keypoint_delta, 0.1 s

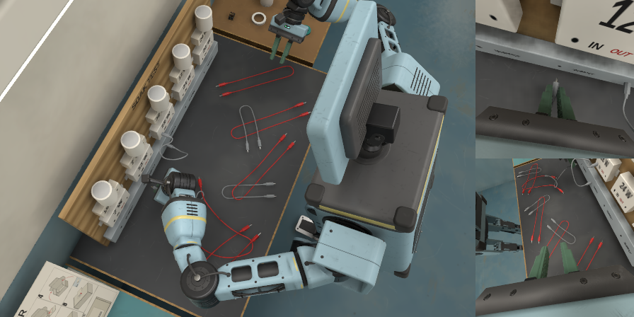R 143 1165 806, -28 78 -56, -89 0 45, 24. L -246 1364 423, -46 86 20, 39 -1 92, 11. Base. Camera 1446, 1 93 36, 100 -1 0

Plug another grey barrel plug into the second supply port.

R500500500501500500500500500 L489508505495499491503499512 B500500500
